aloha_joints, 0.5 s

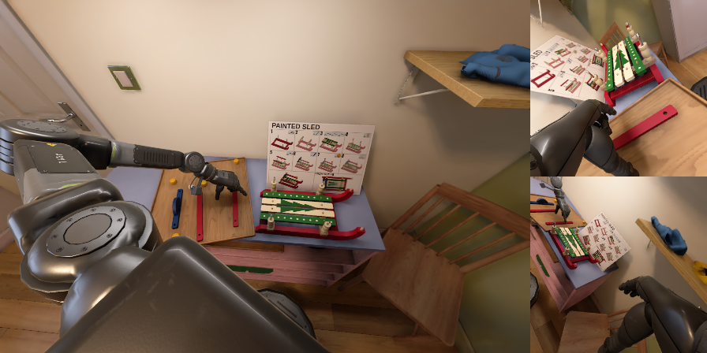R joints 73 59 -31 78 95 -103 -36, 471 -399 410, 0 0 -100, 57 82 0, 96, tips 15 -12 123, 21 106 124, 4 106 125, -13 107 122, -28 104 102. L joints 77 89 -116 106 117 -23 -57, 324 398 56, 0 0 -100, -70 72 0, 71, tips 15 11 123, 15 -105 124, 6 -44 76, -10 -40 66, -22 -39 60. Torso joints 368. Base. Head 34 49. Camera 57 45 658, 54 37 -75, 57 -82 0
[1.351, 1.557, -2.023, 1.849, 2.035, -0.410, -0.995, 0.74, 0.015, 0.011, 0.123, 0.015, -0.105, 0.124, 0.006, -0.044, 0.076, -0.010, -0.040, 0.066, -0.022, -0.039, 0.060, 1.282, 1.029, -0.537, 1.355, 1.661, -1.789, -0.634, 1.00, 0.015, -0.012, 0.123, 0.021, 0.106, 0.124, 0.004, 0.106, 0.125, -0.013, 0.107, 0.122, -0.028, 0.104, 0.102, 0.368, 0.000, 0.000, 0.000, 0.601, 0.849]

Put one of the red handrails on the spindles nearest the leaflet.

[1.335, 1.508, -2.023, 1.814, 2.070, -0.395, -1.028, 0.50, 0.015, -0.006, 0.120, 0.015, -0.092, 0.124, 0.006, -0.044, 0.075, -0.010, -0.041, 0.066, -0.021, -0.039, 0.059, 1.282, 1.029, -0.537, 1.356, 1.662, -1.789, -0.634, 1.00, 0.015, -0.012, 0.123, 0.021, 0.106, 0.124, 0.004, 0.106, 0.125, -0.013, 0.107, 0.122, -0.028, 0.104, 0.102, 0.368, 0.000, 0.000, 0.000, 0.599, 0.849]
